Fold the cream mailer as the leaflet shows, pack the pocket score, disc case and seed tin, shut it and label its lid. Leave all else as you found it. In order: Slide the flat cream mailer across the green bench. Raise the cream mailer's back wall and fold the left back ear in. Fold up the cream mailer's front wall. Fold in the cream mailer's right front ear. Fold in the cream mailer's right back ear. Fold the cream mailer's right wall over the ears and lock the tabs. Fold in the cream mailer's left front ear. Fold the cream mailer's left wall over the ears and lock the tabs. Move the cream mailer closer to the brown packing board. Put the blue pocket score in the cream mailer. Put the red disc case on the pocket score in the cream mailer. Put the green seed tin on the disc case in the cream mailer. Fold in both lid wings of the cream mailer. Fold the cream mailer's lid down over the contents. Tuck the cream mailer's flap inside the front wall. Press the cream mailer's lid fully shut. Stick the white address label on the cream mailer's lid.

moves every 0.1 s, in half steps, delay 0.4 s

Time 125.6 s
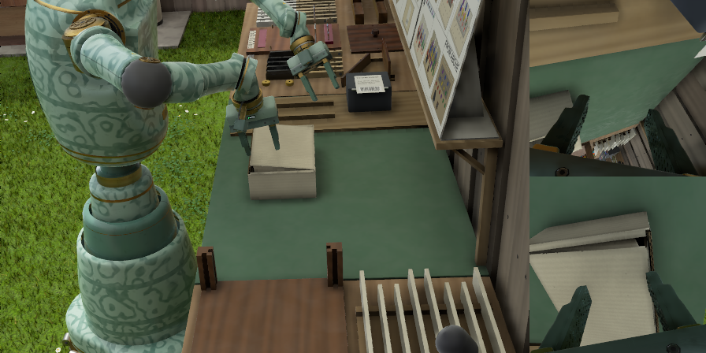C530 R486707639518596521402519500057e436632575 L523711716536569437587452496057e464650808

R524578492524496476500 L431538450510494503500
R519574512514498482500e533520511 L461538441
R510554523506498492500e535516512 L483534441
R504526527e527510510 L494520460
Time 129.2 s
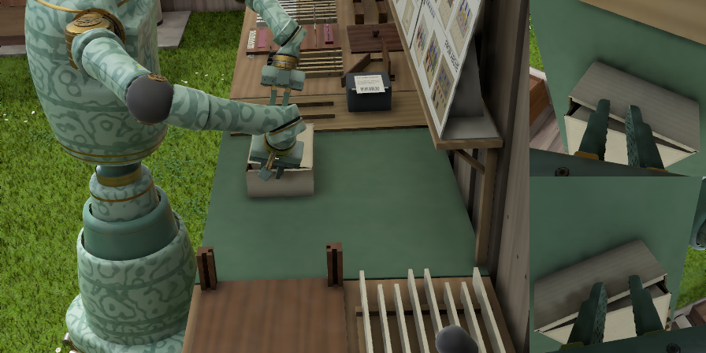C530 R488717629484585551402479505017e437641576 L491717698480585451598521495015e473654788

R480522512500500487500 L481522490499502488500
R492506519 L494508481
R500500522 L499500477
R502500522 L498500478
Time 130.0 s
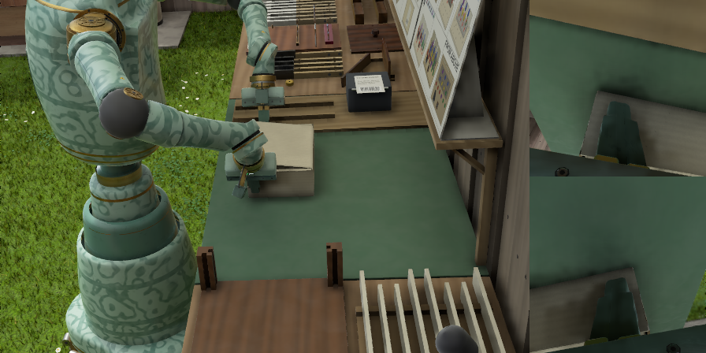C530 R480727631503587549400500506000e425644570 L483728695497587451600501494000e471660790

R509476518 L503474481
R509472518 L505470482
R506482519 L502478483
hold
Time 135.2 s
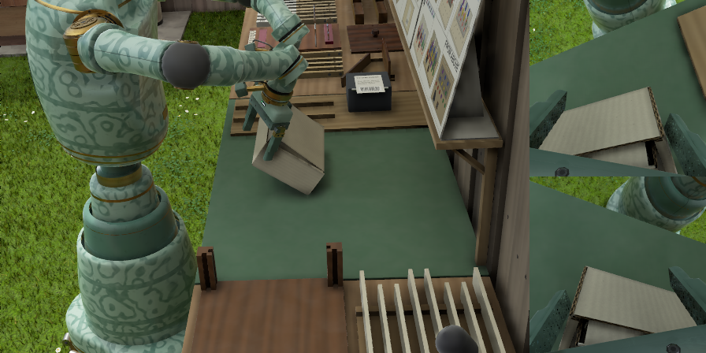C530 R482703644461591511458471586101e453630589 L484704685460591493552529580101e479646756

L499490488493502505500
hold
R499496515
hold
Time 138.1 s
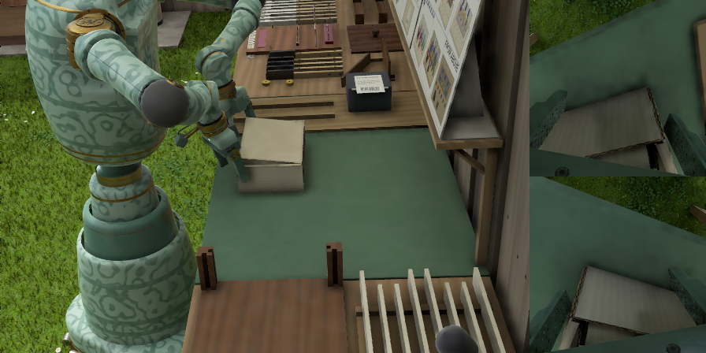C530 R467726649526596508449507586100e442645580 L468727691525596489561493579100e478654762

hold
hold
R496472498495496513500e513468505 L489452508
R493442496489490526500e526440511 L481408519498502499500
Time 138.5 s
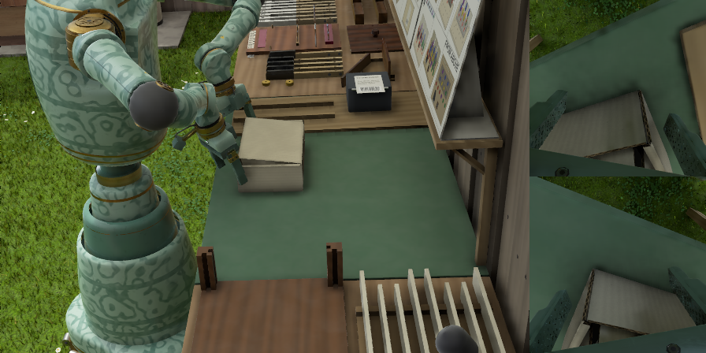C530 R465726647526596510447506585100e438645576 L468727694525596487563494578100e477654766

R492430498487486529500 L487406541497510494500
R493434501487486529460 L504426561495518488460
R499448511489480521460 L533448567494524486460
R505466521493474514460 L556466566495526484460
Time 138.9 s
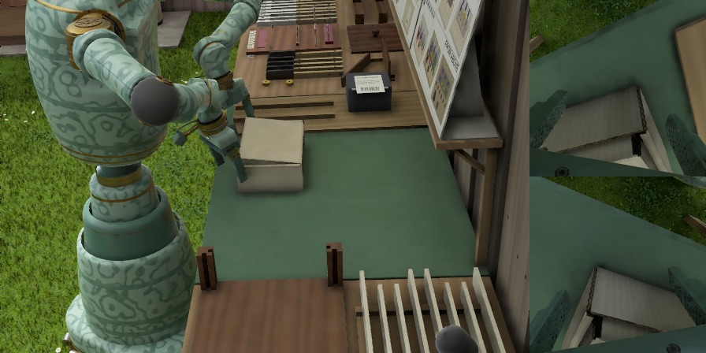C530 R465722646520598508445504583100e439642577 L466720695525596487563494577100e478651767

R512480529496468507460 L564482550494528481463
R514488533499466502460 L566492530492530480500
R515490535500464500481 L576500522492532480500
R515492535500464500500 L590502523493532478500
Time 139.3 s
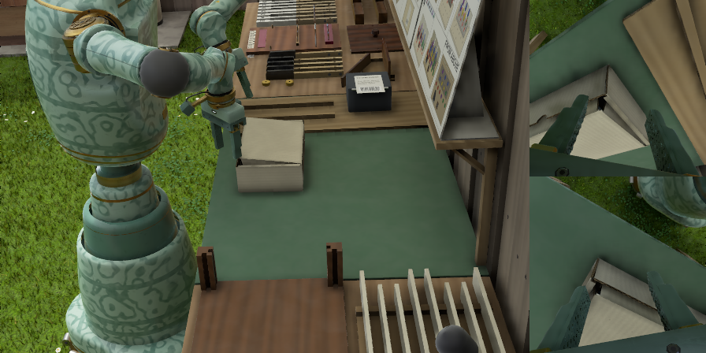C530 R465709648502600501434501575048e444630581 L470706707531593479573491568060e477640783

R515494535500464500500 L599502523493532478500
R514496533500466500500 L601502524492532480500
R516500533503466499500 L602502522491532479500
R517504536503464499500 L600502521491532479500
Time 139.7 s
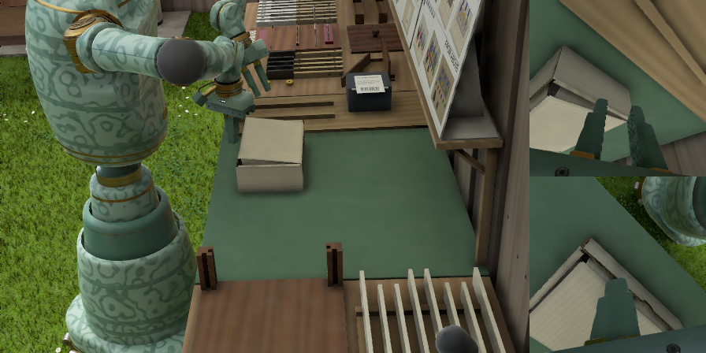C530 R468707655500600500417500555000e452628588 L486705714537586466585483550022e469643802

R519506537500464500500 L600502521492534480500
R516508533500466500500 L600502521492534480500
R514512525501474498500 L598500520491530479500
R509518518501482498500 L596498519492528480500e509540480
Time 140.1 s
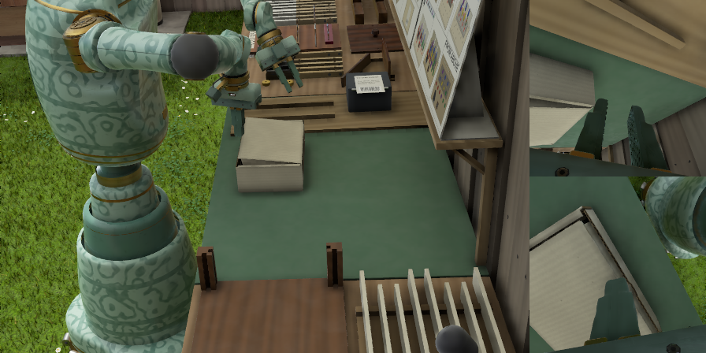C530 R471706663500600500405500532000e457628594 L508705719540578452591472531022e462646811

R503522511500490500500 L598500520492530480500
R500526504500496500500 L595504521491532482500
R500528500 L564502511491522486500
R499528497
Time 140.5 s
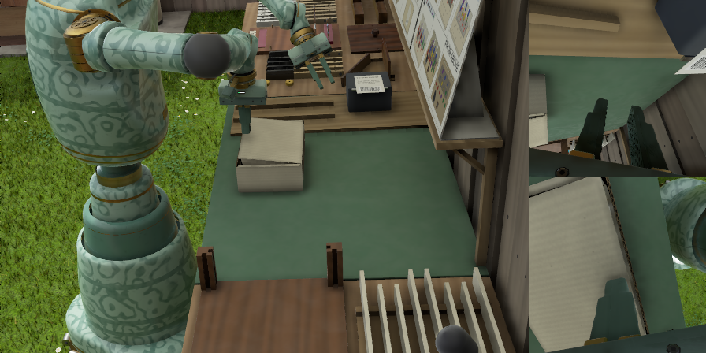C530 R475709669500600500400500509000e462631601 L530706724538569438591460511022e463646811

R498518499 L500496496
hold
hold
hold
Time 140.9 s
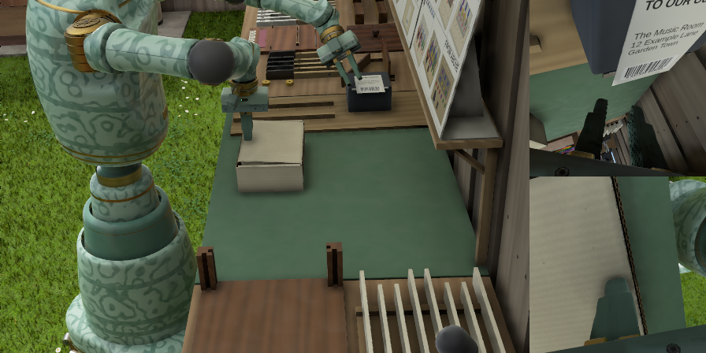C530 R475715670500600500400500506000e464635603 L546707727533561428587450497022e466659802

hold
hold
L498498499
hold
L498498499
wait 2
R500512500
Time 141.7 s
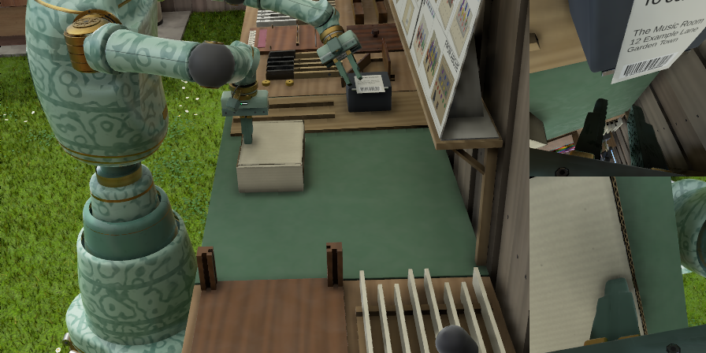C530 R475716670500600500400500506000e464636603 L546706727533561428587450497022e466659802

R500522500
R498516499
hold
hold
hold
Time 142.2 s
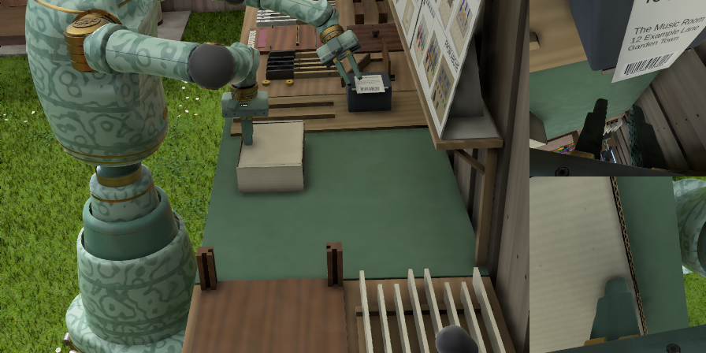C530 R475718670500600500400500506000e464637603 L546706727533561428586450497022e466659802

hold
R499488497511500501500
R505466491522500500500
R520456467526500498500
R529464445526500498500
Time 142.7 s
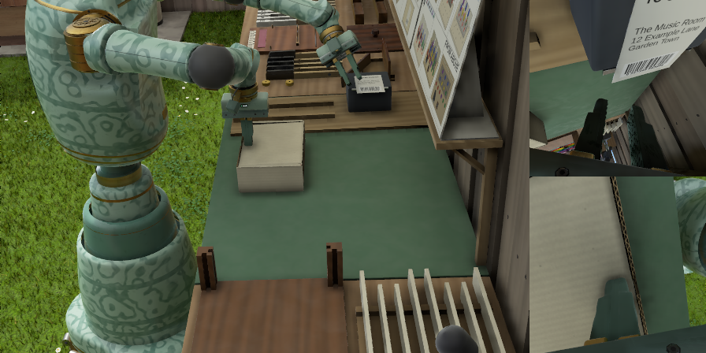C530 R475718670500600500400500506000e464638603 L546706727533561428586450497022e466659802

R538472432526500498500
R545476424525500500500
R546478422525500500500
R543478428522500498500
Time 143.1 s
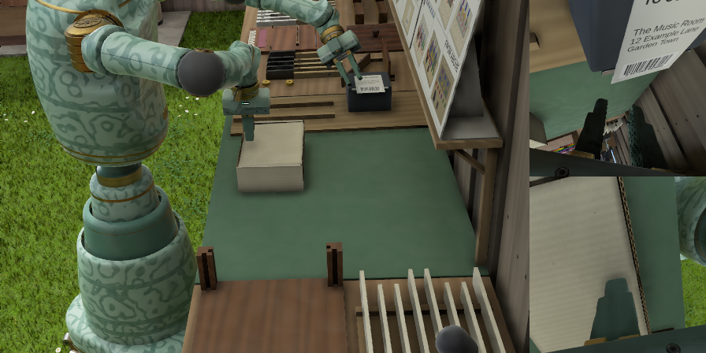C530 R477712667501599513400500506000e457637593 L546706727533561428587450497022e466659802

R526486455513500498500
R510494485505500498500
hold
R499500502
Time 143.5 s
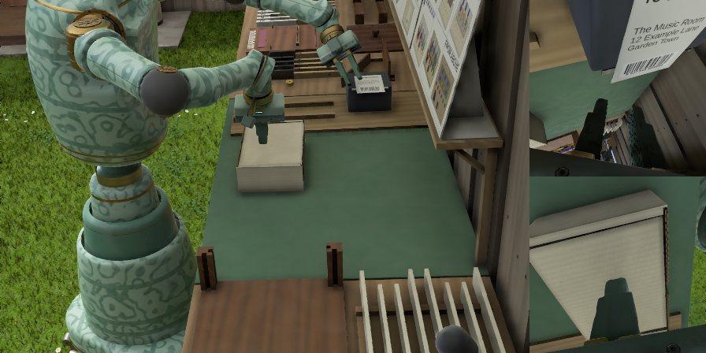C530 R486707651501595532400499506000e441639578 L546706727533561428587450497022e466659802

hold
hold
R497500501
hold
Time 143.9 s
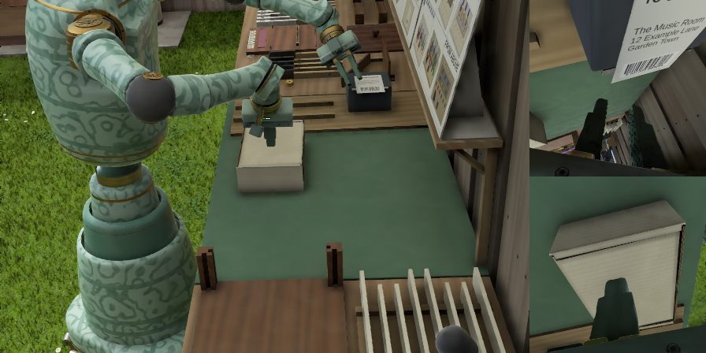C530 R490705645502592538400500506000e437640576 L546706727533561428587450497022e466659802

R499500502
R499500502
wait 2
L503514495
L506528492
L508528493
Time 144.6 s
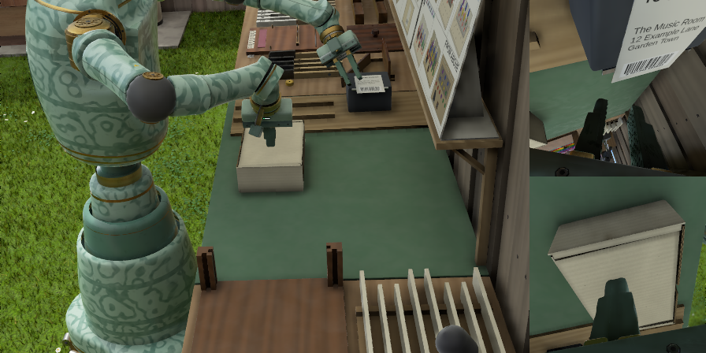C530 R490705646502593538400500506000e437640576 L546706727533561428587450497022e466659802

L508520497
L512508502
L519498503
L520492504
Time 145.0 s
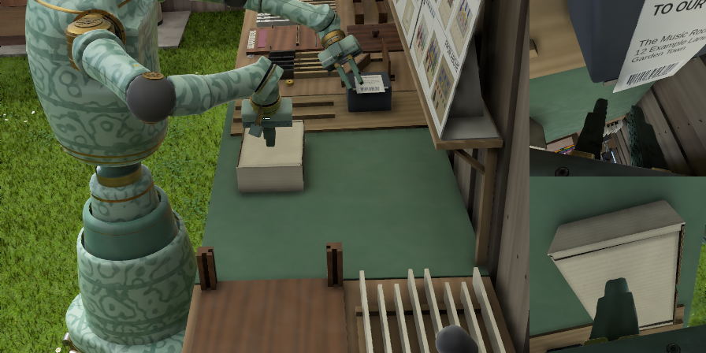C530 R490705646502593538400500506000e437640576 L547710726533561428587450497022e466661800

L520488506
L513490505
L502494501500500500478
L491498500
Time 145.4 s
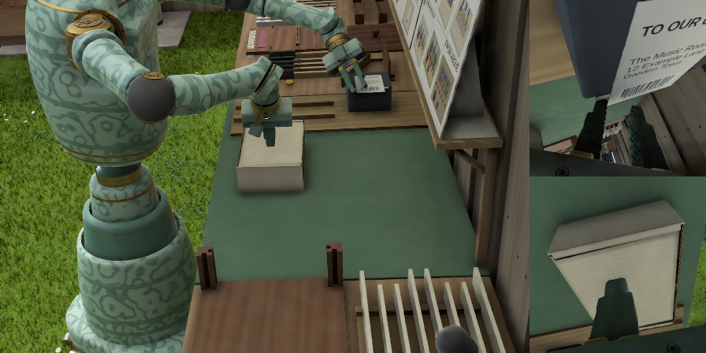C530 R490705646502593538400500506000e437640576 L550712726532561428587450497023e467663796

L484504501
L486504501
L494498503
L502480510
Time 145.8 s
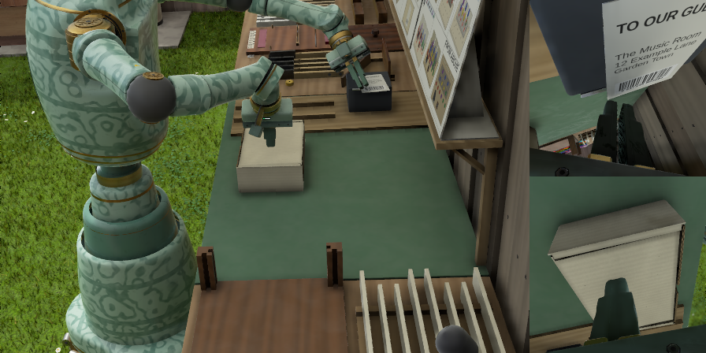C530 R490705646502593538400500506000e437640576 L552710727533561428587450497000e469662794

L507460522
L507452538e498470521
L507456547
L503474533
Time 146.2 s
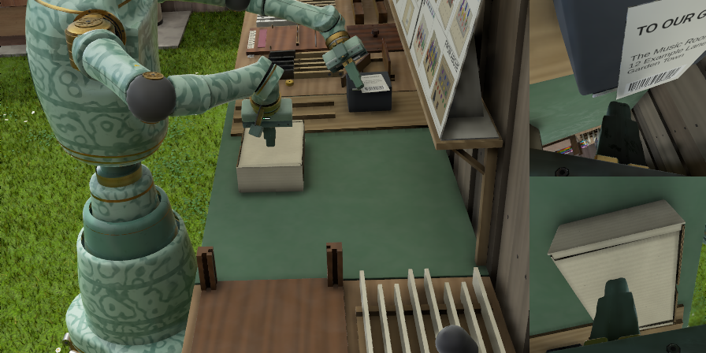C530 R490705646502593538400500506000e437640576 L550710727533561428587450497000e467662797

hold
L498498499
hold
L498500499503498499532
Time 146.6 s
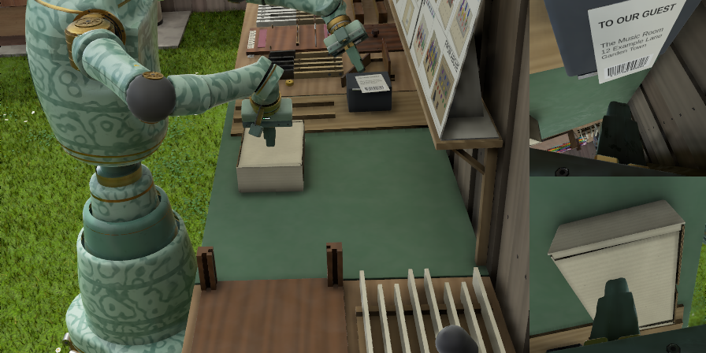C530 R490705646502593538400500506000e437640576 L552701735533561428587450497000e467657801

L495504493509488491500
L489506483516480483500
L483504477517478480500
L483504477517478480500
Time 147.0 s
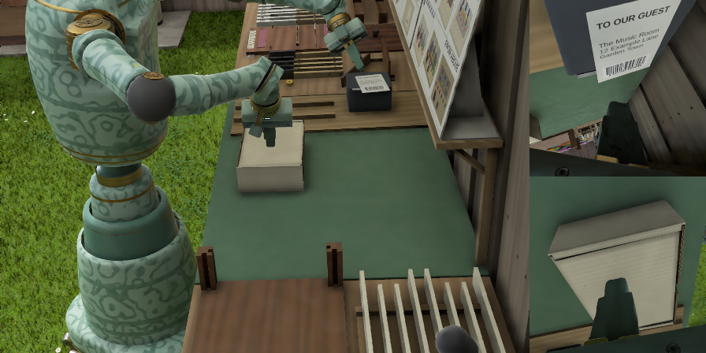C530 R490705646502593538400500506000e437640576 L552701735533561428587450497000e467657801

L483508477517478482500
L484508475516480483500
L487506477517478482500
L492506485517476480500
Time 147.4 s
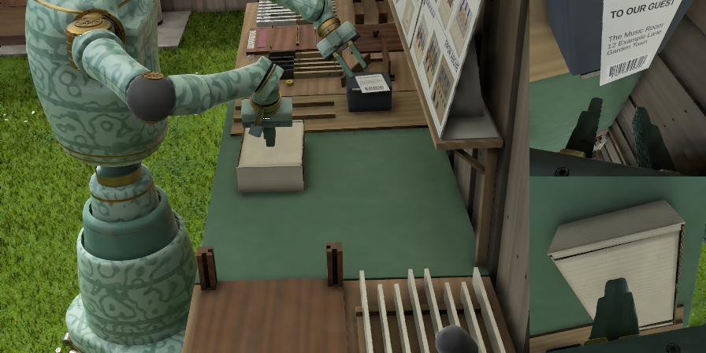C530 R490705646502593538400500506000e437640576 L549702732549564441580440503032e465652806

L497506489518476478500
L500508491518476478500
L503510495517476480500
L502512496517476480500
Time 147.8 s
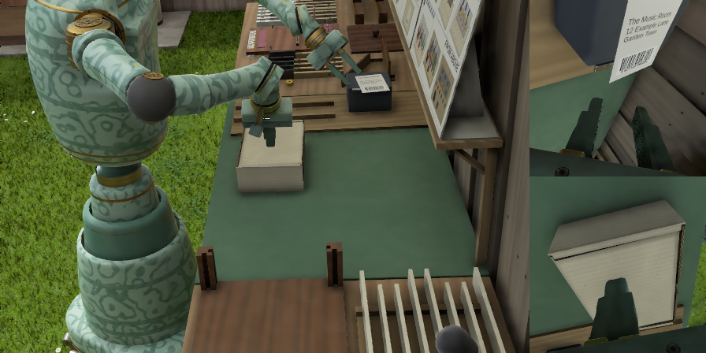C530 R490705646502593538400500506000e437640576 L545705726568562461569428506032e466653805

L503512499517476480500
L503514499519476481500
L503514499519476481500
L503514499517476480500
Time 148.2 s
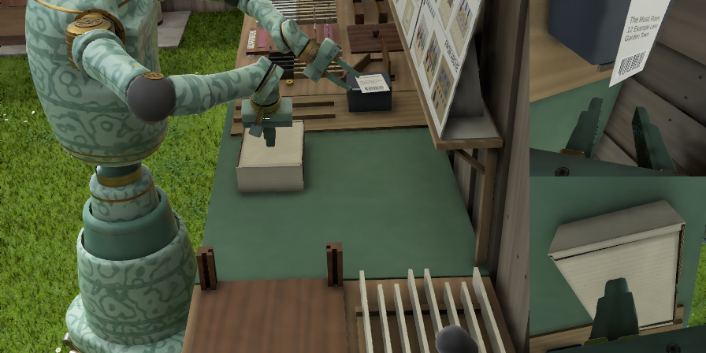C530 R490705646502593538400500506000e437640576 L546707725580556479558419507032e466660800

L503510499512484486500
hold
hold
hold
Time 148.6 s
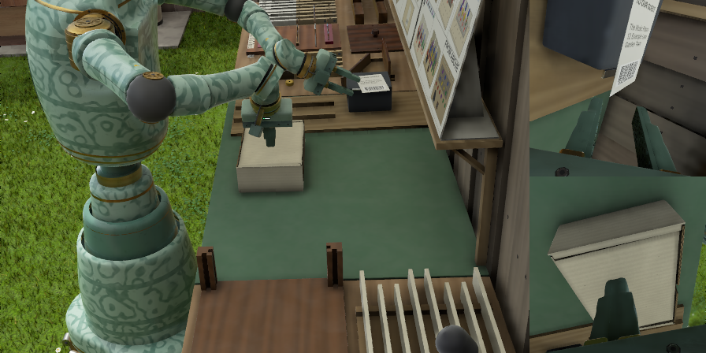C530 R490705646502593538400500506000e437640576 L547710725589545501545411505032e468668790

L512508507
L527516510
L529516509
L525512504
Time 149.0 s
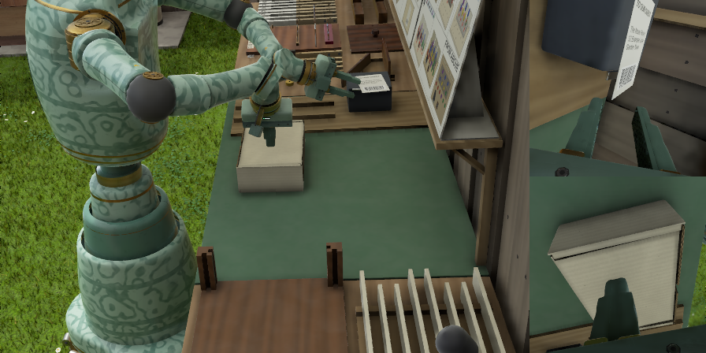C530 R490705646502593538400500506000e437640576 L547711725591541507541409503032e468672785

L514506503
L504502502
hold
L498500499500500500468
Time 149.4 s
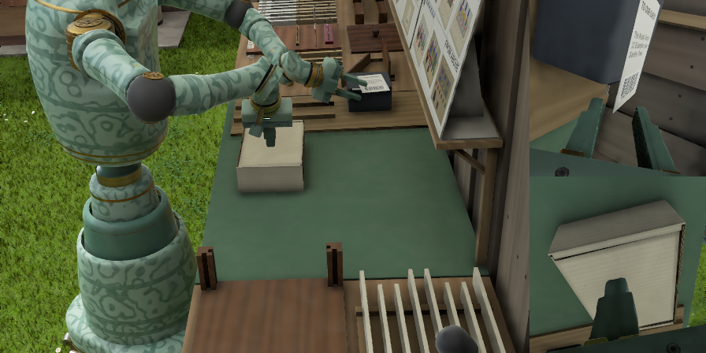C530 R490705646502593538400500506000e437640576 L552714726591541507541409503032e468672784

hold
hold
hold
hold
hold
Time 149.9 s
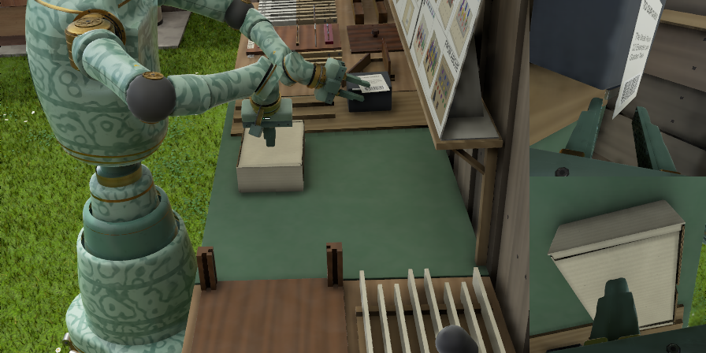C530 R490705646502593538400500506000e437640576 L554715726591541507541409503032e469672783

hold
hold
hold
hold
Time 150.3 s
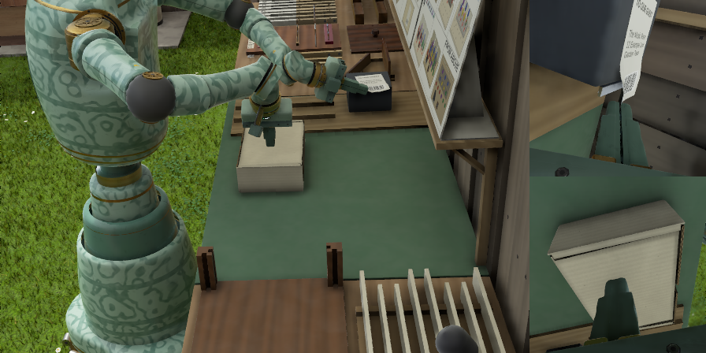C530 R490705646502593538400500506000e437640576 L554713726592540507539408503000e469671783

L497506501499500506500
L499490502498498517500
L501472503497498528500
L502456501498500530500
L504450500498500530500e520450501
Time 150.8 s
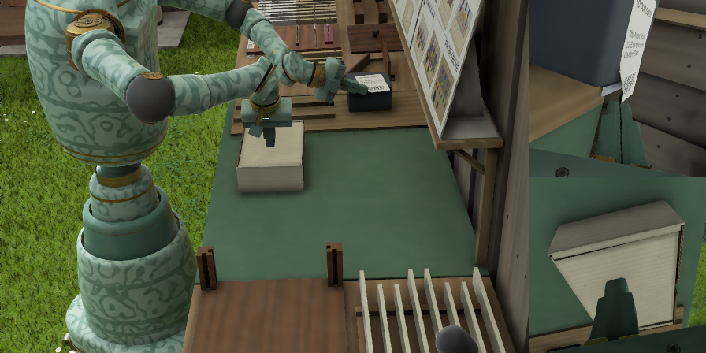C530 R490705646502593538400500506000e437640576 L554713726592539507539408503000e469671783

L506450501497500532500e520446497
L504452500498500530500
L501468498497500519500
hold
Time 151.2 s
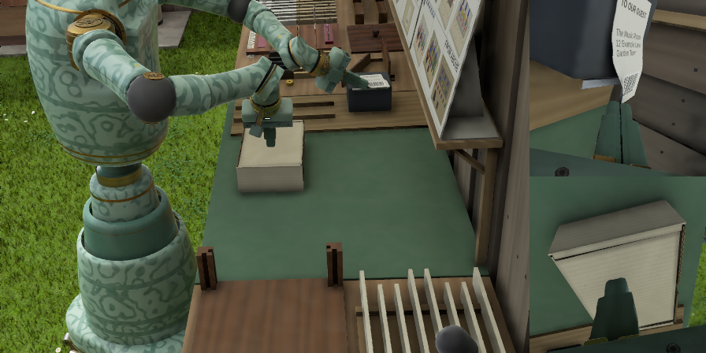C530 R490705646502593538400500506000e437640576 L554708727584553507553415504000e471666784

hold
hold
hold
L468496483502516501500
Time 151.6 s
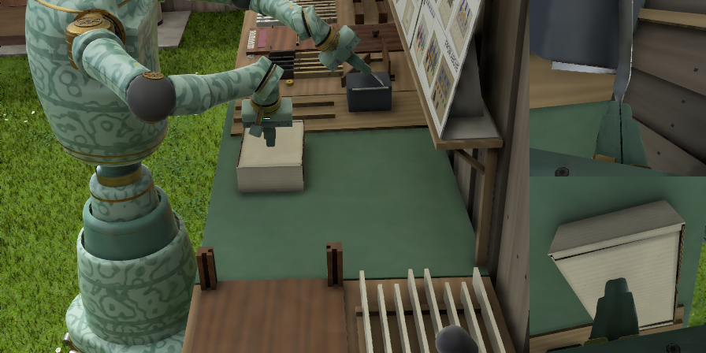C530 R490705646502593538400500506000e437640576 L555699726572569506569428506000e474657783

L437492465502532501500
L425492458500538500500
L425494458500538500500
L425494458502538501500
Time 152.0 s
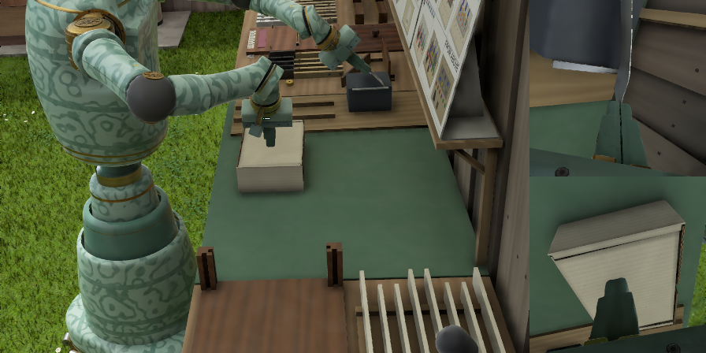C530 R490705646502593538400500506000e437640576 L554699726572569505569428505000e474657783

L426492456501538503500
L427492455501538503500
L429494455500538500500e495492518
L429496455500538500500
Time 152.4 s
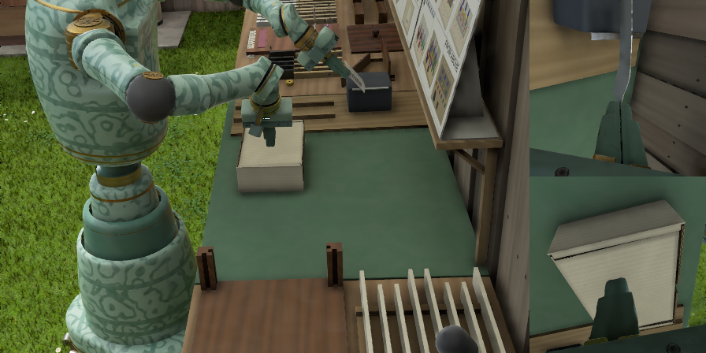C530 R490705646502593538400500506000e437640576 L538697717570569485568428485000e471657791

L431496455501538503500
L434496454501538503500
L434498454500538500500
L437502453500540500500
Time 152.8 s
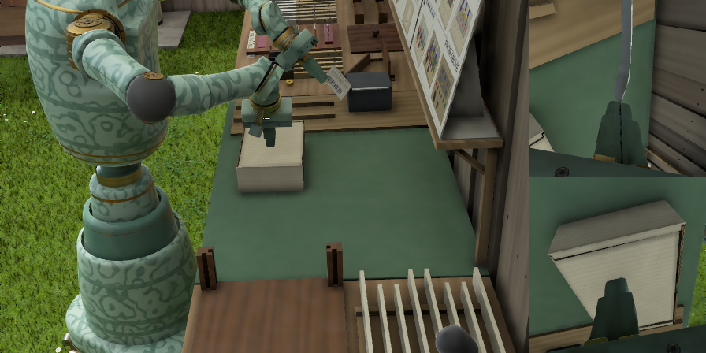C530 R490705646502593538400500506000e437640576 L523696708563570467561429466000e470657796

L439502452501538503500
L440502450501538503500
L443504450500538500500
L445506450500538500500
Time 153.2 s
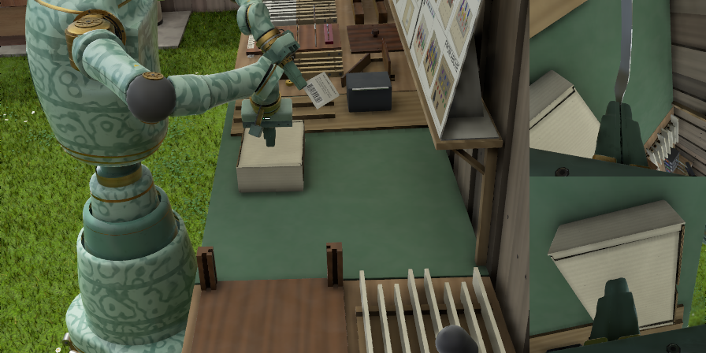C530 R490705646502593538400500506000e437640576 L507696696549571449548429448000e469656796

L445508450501538503500
L447508450501538503500
L448508448500538500500
L448508448500538500500
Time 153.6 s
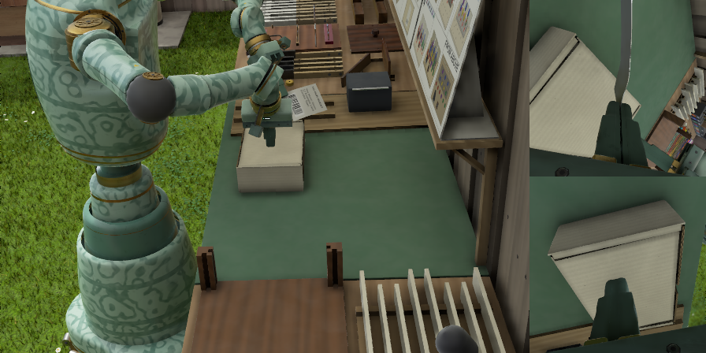C530 R490705646502593538400500506000e437640576 L496697687535571439533430437000e471656794

L450508449502538501500
L449508451502538501500
L453508452500534500500
L470504471499522502500
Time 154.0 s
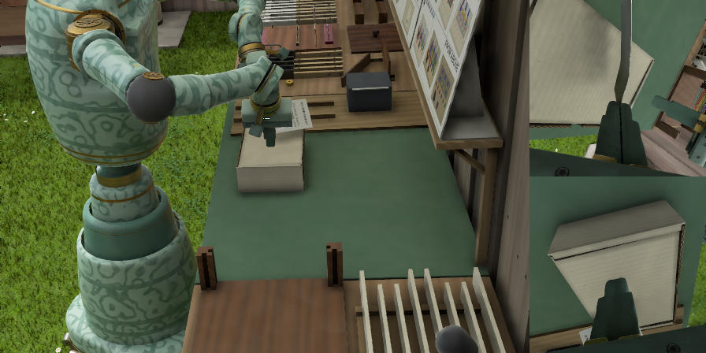C530 R490705646502593538400500506000e437640576 L484698676516572432515430430000e474656787

L489500492
L497498501
hold
R499500502 L499504502
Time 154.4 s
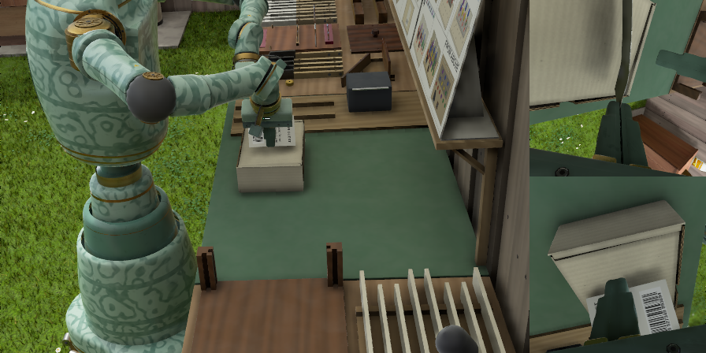C530 R490705645502593538400500506000e437640576 L474700665497572431496431428000e476655777

R499506515 L500520509496500500500
R500514530 L502536517491500500500
R500518538 L502542522488500501500
R500518538 L500542521487500500500
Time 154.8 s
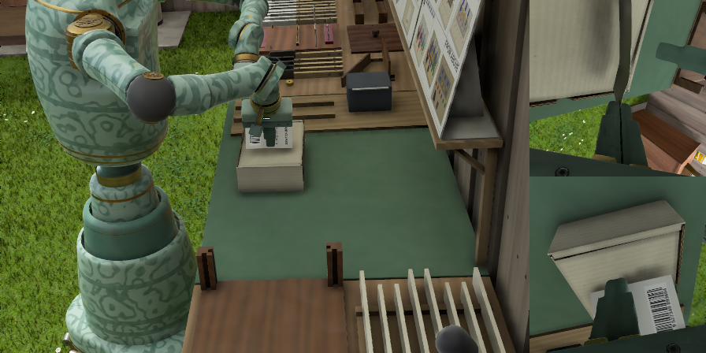C530 R490705646502593538400500506000e437640576 L474700665496572431496431428000e476655775

R501516537 L500540518487500500500
R500516534e525502520 L501534516488500501500
R500522525 L501520512493500501500
R501528516
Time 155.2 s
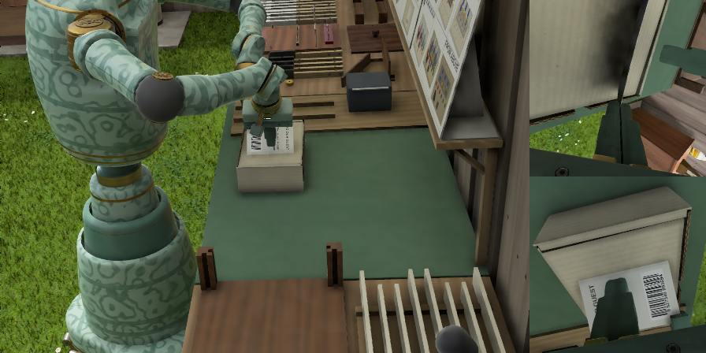C530 R490709653502593538400500506000e442642579 L474709669495566425496425434000e472664782

R499530511
R499528511
R500516509
R498512504
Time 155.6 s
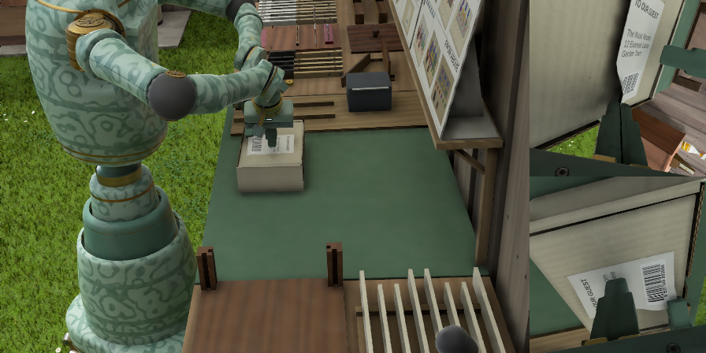C530 R490713658502593537400500506000e446643582 L474714671495561421496421439000e469669786

hold
hold
L499500497500500500512
L499498497
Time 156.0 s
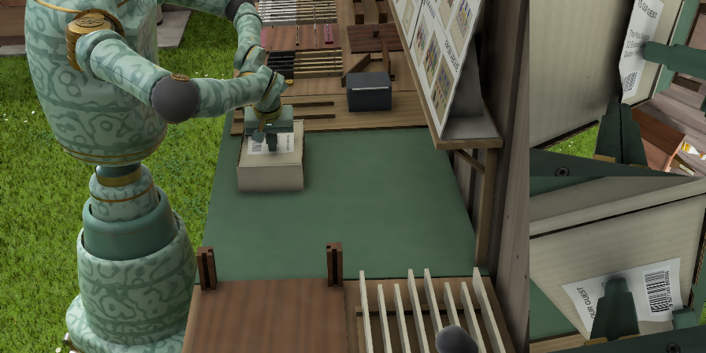C530 R490716660503593538400500506000e447645584 L474714671496562421496421438000e469669786

L498496495
L498494499
L500488518
R500510500497500501500 L502482539499502502528
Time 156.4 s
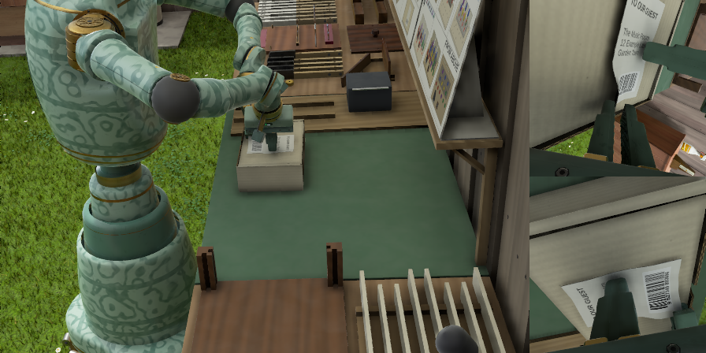C530 R490716660503593538400500506000e447645584 L474714671496562421496421438012e469669786

R500496500486500501500 L505478555
R498480499475500500500 L504472561500500500500
R491476504469500499500 L503464567
R481486506464500499540 L502460573
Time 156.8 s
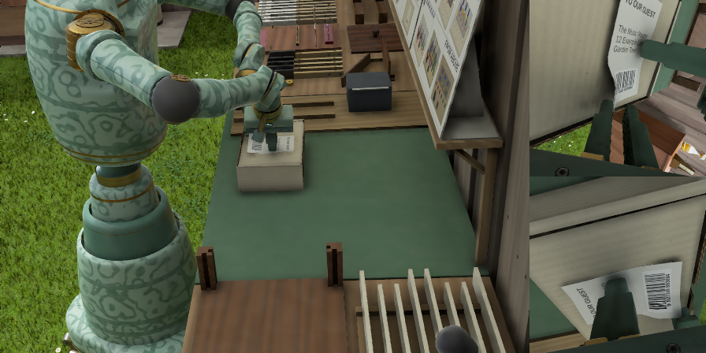C530 R490716660502593538400500506000e448645584 L474712673496562421496421438027e469668787

R485498499464500499540 L504460574
R495504488466500500540 L504464570
R501508489479500500540 L501476541
R500512496493500501532 L500492513
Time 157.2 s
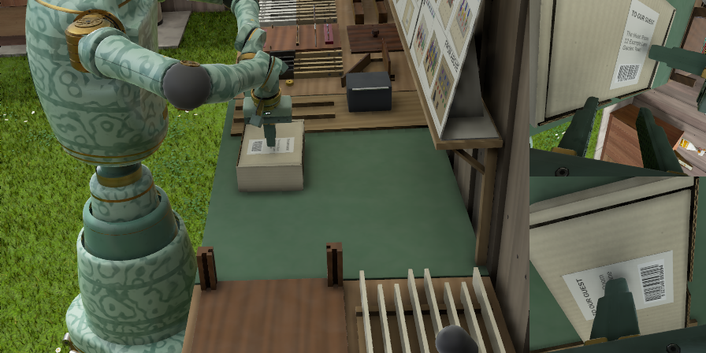C530 R489713661502598520400501506000e453640588 L475705687496562421496421439040e466662800

R498522499
R498526499
R497516501
R497508501
